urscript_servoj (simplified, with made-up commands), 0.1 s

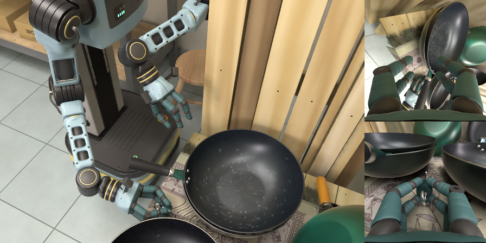R joints -17 -6 42 94 91 -52 -6, 434 -396 33, 96 16 -21, 17 -99 0, 5, tips 19 -12 130, 19 9 130, -19 9 130, -19 -11 130. L joints 74 -18 -99 91 -146 93 94, 378 -196 174, 65 -13 -75, 71 -24 66, 46, tips 19 31 131, 19 -32 131, -19 -31 131, -19 31 131. Torso joints 451. Camera 659 -741 860, -29 60 -75, 90 44 0
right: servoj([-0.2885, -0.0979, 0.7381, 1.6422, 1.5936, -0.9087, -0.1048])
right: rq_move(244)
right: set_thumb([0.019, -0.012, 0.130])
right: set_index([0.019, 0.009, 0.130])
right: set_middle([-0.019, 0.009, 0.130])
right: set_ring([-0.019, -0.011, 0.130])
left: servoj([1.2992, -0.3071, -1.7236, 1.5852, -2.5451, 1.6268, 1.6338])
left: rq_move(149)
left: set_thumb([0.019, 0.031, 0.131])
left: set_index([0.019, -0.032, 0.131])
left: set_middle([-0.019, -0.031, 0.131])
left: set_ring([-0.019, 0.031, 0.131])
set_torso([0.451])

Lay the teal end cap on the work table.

right: servoj([-0.2858, -0.0985, 0.7386, 1.6342, 1.5965, -0.9093, -0.1129])
right: rq_move(255)
right: set_thumb([0.018, -0.008, 0.129])
right: set_index([0.019, 0.002, 0.127])
right: set_middle([-0.019, 0.003, 0.127])
right: set_ring([-0.019, -0.003, 0.126])
left: set_middle([-0.019, -0.032, 0.131])
